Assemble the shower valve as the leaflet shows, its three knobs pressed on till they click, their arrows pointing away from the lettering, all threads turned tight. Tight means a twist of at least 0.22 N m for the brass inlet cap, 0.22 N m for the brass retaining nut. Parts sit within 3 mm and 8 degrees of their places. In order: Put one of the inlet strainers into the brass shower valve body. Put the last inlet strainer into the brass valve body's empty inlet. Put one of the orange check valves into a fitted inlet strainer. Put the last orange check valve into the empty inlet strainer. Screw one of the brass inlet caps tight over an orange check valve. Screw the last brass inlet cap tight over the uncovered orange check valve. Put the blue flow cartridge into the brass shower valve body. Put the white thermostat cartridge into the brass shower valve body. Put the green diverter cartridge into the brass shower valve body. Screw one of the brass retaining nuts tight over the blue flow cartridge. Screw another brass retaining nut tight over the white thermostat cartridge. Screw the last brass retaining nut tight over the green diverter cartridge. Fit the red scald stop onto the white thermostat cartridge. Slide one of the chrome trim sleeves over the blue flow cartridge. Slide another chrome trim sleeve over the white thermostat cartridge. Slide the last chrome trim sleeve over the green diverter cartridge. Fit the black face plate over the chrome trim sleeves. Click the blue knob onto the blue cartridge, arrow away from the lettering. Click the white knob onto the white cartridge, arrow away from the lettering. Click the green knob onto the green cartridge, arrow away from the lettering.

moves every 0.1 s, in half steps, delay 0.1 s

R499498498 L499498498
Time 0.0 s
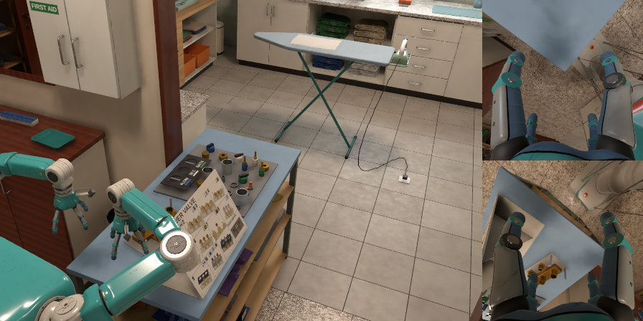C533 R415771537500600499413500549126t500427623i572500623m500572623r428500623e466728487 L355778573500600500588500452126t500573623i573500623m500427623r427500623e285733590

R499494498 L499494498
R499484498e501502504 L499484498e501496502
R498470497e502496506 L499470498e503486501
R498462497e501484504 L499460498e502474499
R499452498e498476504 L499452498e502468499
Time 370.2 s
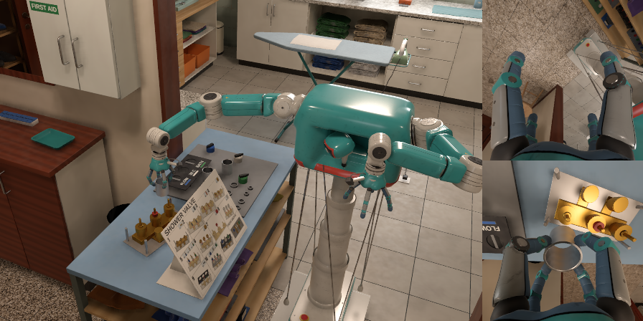C533 R422786638500600500410500457048t500470623i531500623m500531623r470500623e471722691 L609736549501600500408501539126t500573623i573500623m500427623r427500623e678697540

B562500499
B556500499
B550500500
B541500500
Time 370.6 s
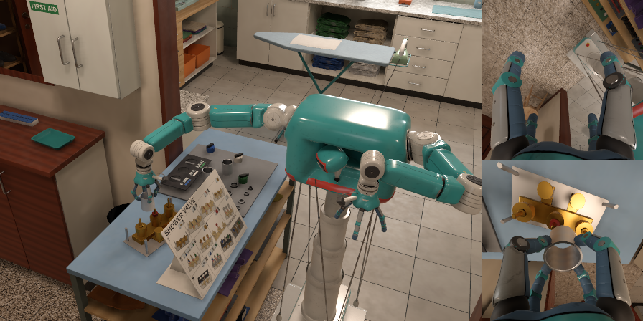C533 R413786616500600500410500457048t500470623i531500623m500531623r470500623e462722669 L599736527501600500408501539126t500573623i573500623m500427623r427500623e669697518

B531500500
B520500500
hold
hold
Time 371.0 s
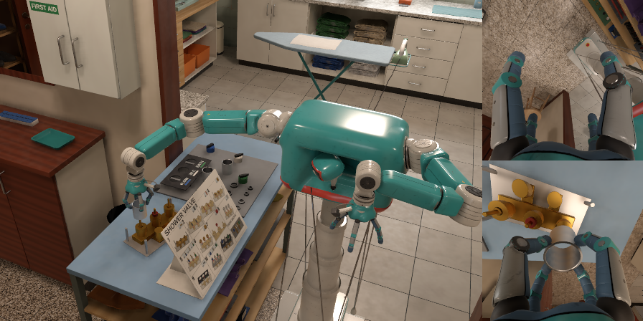C533 R409786607500600500410500457048t500470623i531500623m500531623r470500623e458722661 L595736518501600500408501539126t500573623i573500623m500427623r427500623e665697509

hold
hold
hold
R498516499 B500500500
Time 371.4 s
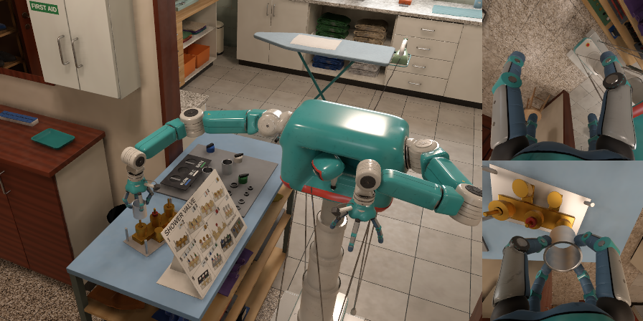C533 R409786607500600500410500457048t500470623i531500623m500531623r470500623e458722660 L595736518501600500408501539126t500573623i573500623m500427623r427500623e665697509

R497536503498500499500
R498548501
R500546500
R502536501
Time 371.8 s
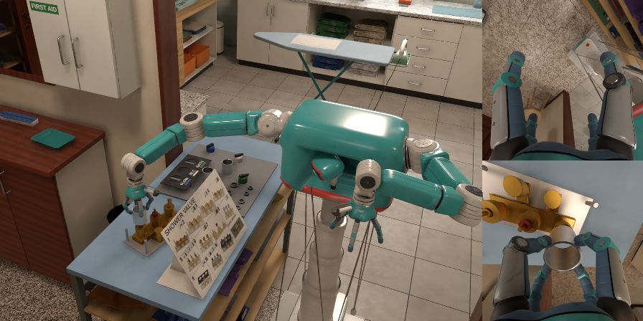C533 R408794607500600499410500457048t500470623i531500623m500531623r470500623e458726659 L595736518501600500408501539126t500573623i573500623m500427623r427500623e665697509

R501524502
R501520502
R499522502
R500524500
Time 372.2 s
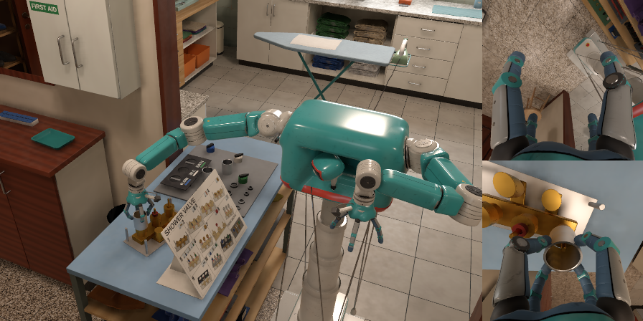C533 R408801608500600499410500457048t500470623i531500623m500531623r470500623e459731657 L595736518501600500408501539126t500573623i573500623m500427623r427500623e665697509

R502526501
R502526501
R501528502
R502526501
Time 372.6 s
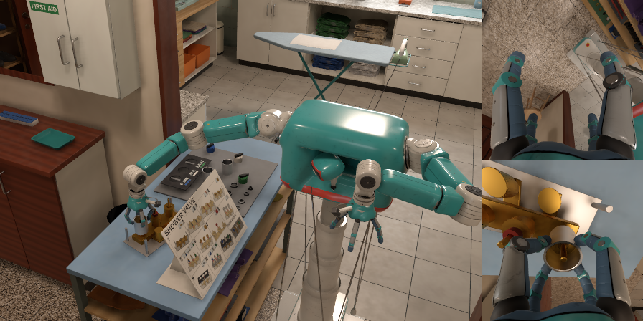C533 R409808607500600499410500457048t500470623i531500623m500531623r470500623e460735655 L595736518501600500408501539126t500573623i573500623m500427623r427500623e665697509

R502522501
R502512501
hold
R501498502
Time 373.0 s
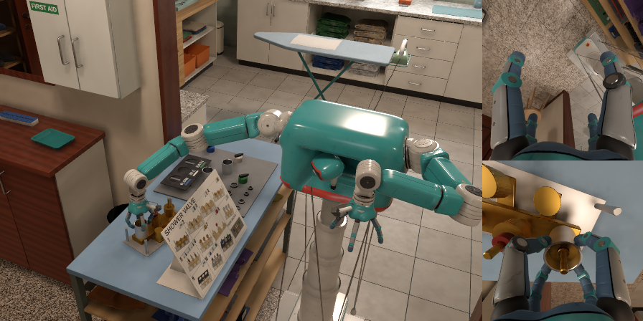C533 R409811607500600499410500457048t500470623i531500623m500531623r470500623e460737654 L595736518501600500408501539126t500573623i573500623m500427623r427500623e665697509

hold
Rt500512496i482500493m501482494r517500495
Rt500504499i494500499m500494499r506500499
Rt500499500i501500500m500501500r499500500
Rt500498500i502500500m500502500r498500500
Rt500497500i503500500m500503500r497500500
Rt500496500i504500500m500503500r496500500
Rt500495500i505500500m500505500r495500500
Rm500503500
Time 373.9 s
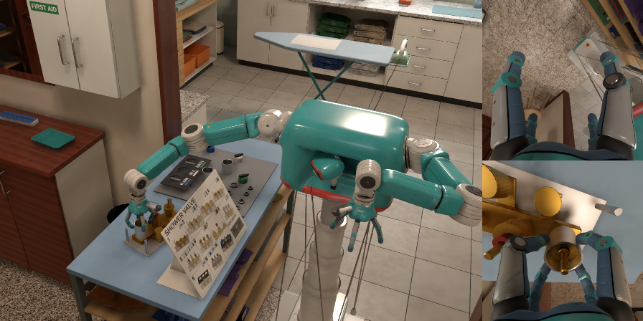C533 R409811608500600499410500457057t500465623i535500623m500535623r465500623e460737654 L595736518501600500408501539126t500573623i573500623m500427623r427500623e665697509

Ri502500500m500502500
hold
R500494500
R500474500
R503452503
